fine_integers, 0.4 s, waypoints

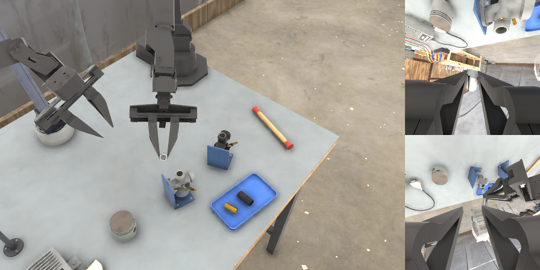R 327 1 257, 58 23 -78, -3 96 26, 28. L 411 76 176, 63 -67 -40, 69 71 -10, 15. Camera 777 -199 748, -44 49 -75, 75 66 -1
32707,129,25698,691,24982,3439,2816,41094,7578,17586,6974,19051,-5988,1478

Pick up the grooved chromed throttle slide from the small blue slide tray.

31980,1546,27287,-514,23106,5047,2817,35714,6458,21242,6873,16892,-6742,478
